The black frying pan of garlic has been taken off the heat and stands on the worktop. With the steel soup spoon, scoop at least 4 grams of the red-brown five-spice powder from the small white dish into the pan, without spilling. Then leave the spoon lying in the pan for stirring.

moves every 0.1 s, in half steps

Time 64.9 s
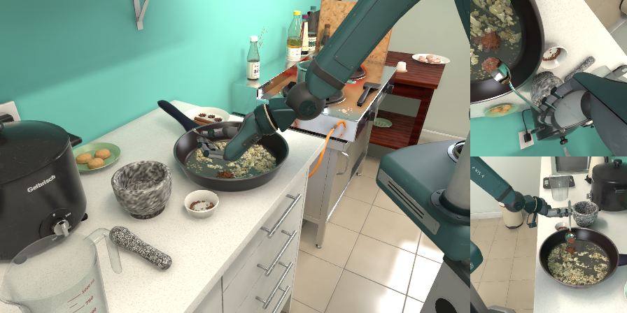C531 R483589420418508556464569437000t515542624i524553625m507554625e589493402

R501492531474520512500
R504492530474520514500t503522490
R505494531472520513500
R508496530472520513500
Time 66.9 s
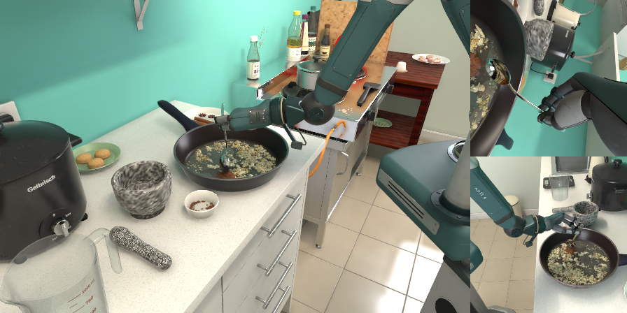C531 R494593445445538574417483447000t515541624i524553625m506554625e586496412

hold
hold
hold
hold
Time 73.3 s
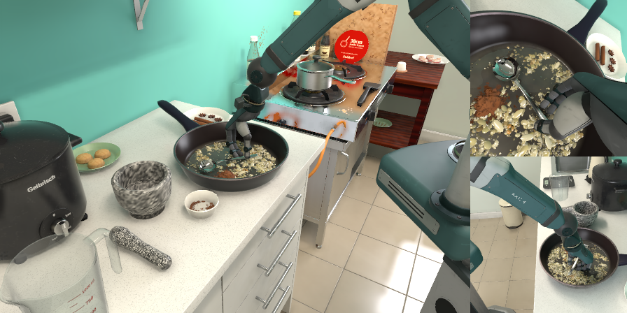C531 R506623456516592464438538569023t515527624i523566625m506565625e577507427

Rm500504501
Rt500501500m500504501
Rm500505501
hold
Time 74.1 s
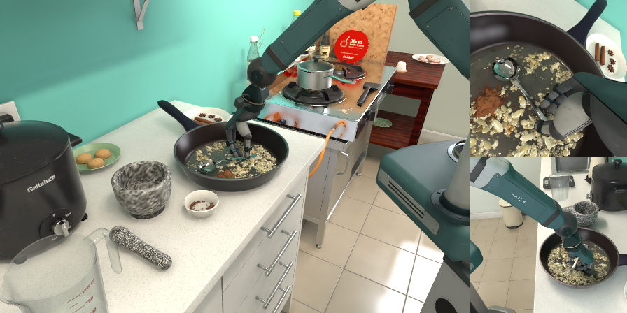C531 R506623457516592464438538569023t515528624i524566626m506567625e577507427

hold
Ri500500499
hold
Rm500503502
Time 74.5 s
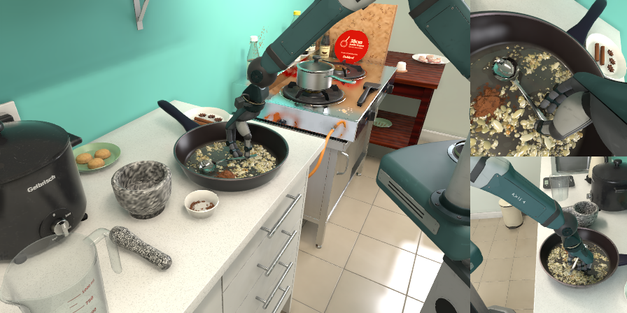C531 R506623457516592464438538569023t515528624i524566625m507566625e577507427

R501502498t500497500i500503500m500506501
R501488498t500485501i500515501m500520501
R501470498t500485500i500515500m499524500
R501452498501498503500i500511500m499520499
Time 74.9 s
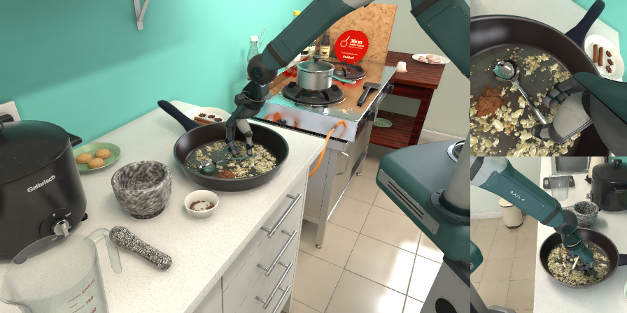C531 R506620457516592464438538569049t515517625i524578626m507583626e579505426

R504440497505494504500m500503499
R509426495509486509500t500498500m500494500
R512412492515480516500m500492500
R517406488518476517500
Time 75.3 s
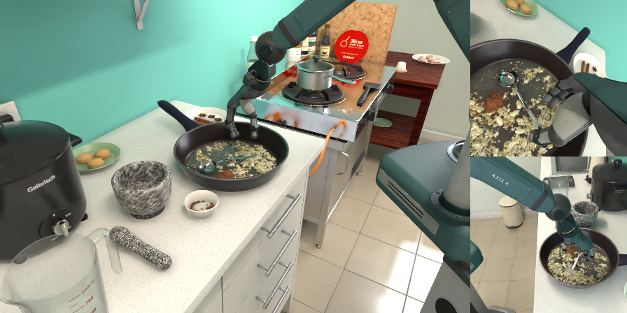C531 R507604456512595472429528565056t515512624i524582625m506584625e589496421

R519408487521474516500
R522414486521474516500
R526420486522476515500
R526428486521478512500
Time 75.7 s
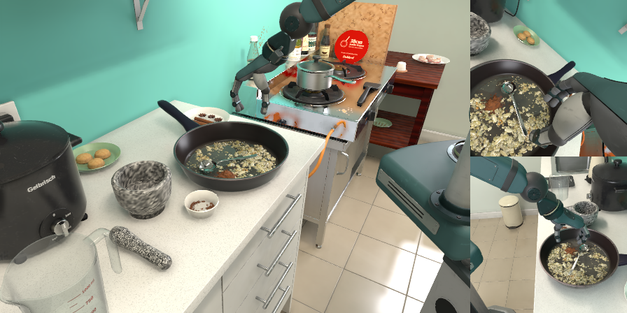C531 R512585454503600491416508553055t515512624i524582625m506582625e605487412

R522438486520480509500
R513460491513486506500
R506484496
hold
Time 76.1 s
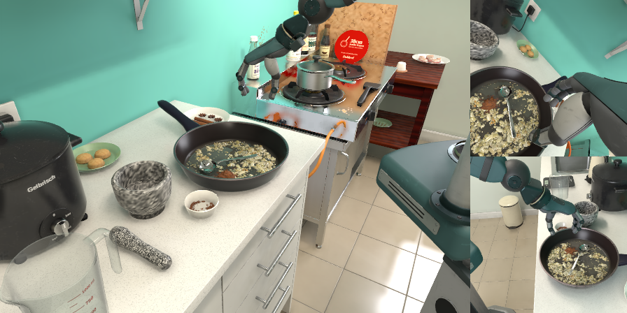C531 R515576452499600501410498544055t515512624i524582625m506582625e614484407

R498502499500500500500
hold
R500500500
hold
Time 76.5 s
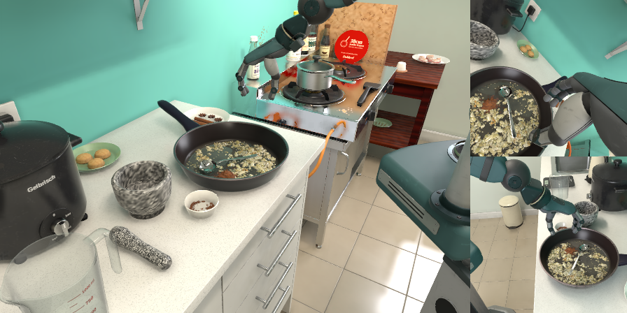C531 R515576452499600501410498544055t515512624i524582625m506582625e614484407

hold
hold
hold
hold
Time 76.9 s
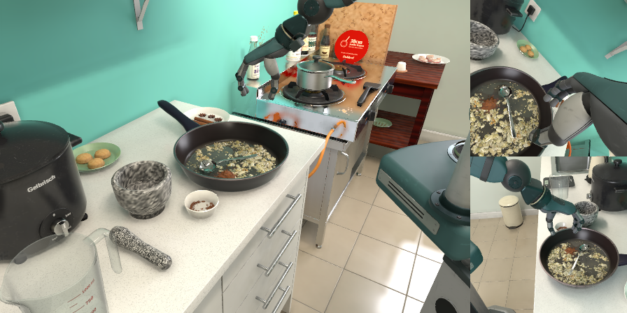C531 R515576452499600501410498544055t515512624i524582625m506582625e614484407

hold
hold
hold
hold
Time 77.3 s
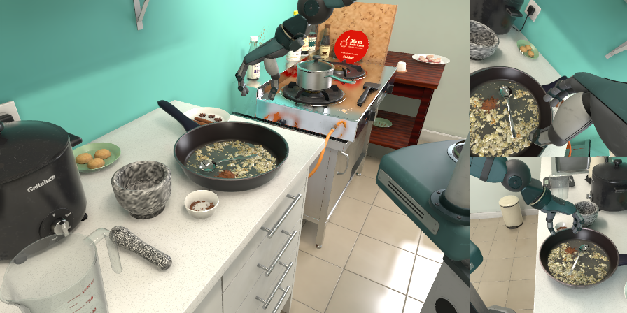C531 R515576452499600501410498544055t515512624i524582625m506582625e614484407

hold
hold
hold
hold
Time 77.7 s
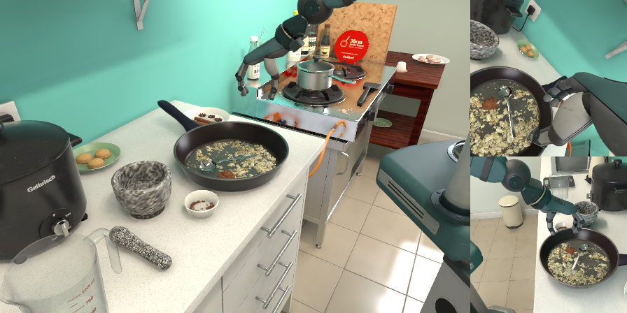C531 R515576452499600501410498544055t515512624i524582625m506582625e614484407

hold
hold
hold
hold
